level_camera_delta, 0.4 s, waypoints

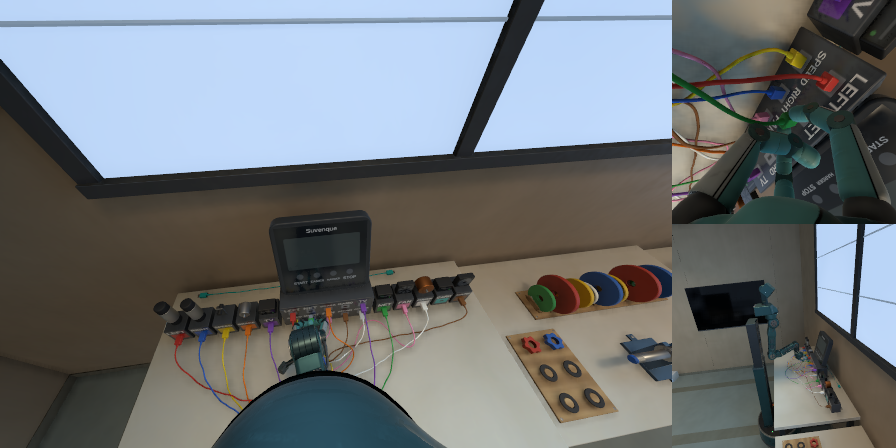R -80 752 276, -8 70 70, -10 -71 70, 25, tips 0 30 107, 14 8 149, -14 8 150. Base. Head -8 45. Camera 849, 0 71 70, 100 0 0

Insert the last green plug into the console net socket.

R495501527500500500486t500500499i480488487m520488487 B500500500
